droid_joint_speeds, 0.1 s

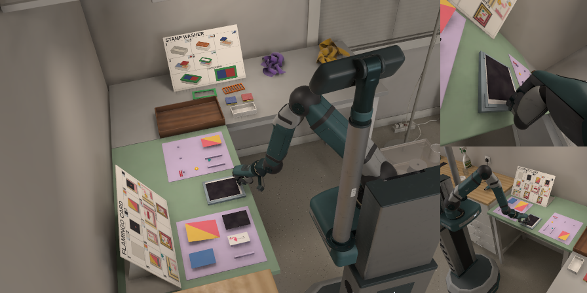R joints -43 45 122 -37 -10, 448 374 24, 24 8 -97, 61 76 21, 0, tips 21 44 80, 18 46 124, 6 44 75. Torso joints 670. Base. Camera -778 618 1360, 74 -11 -67, -22 -97 -9

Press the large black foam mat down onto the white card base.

[0.04, -0.06, -0.05, 0.22, 0.31, 1.00, 0.000, 0.000, 0.000, 0.000, 0.000, 0.000, 0.000, 0.000, 0.000, 0.000, 0.000, 0.000, 0.00]
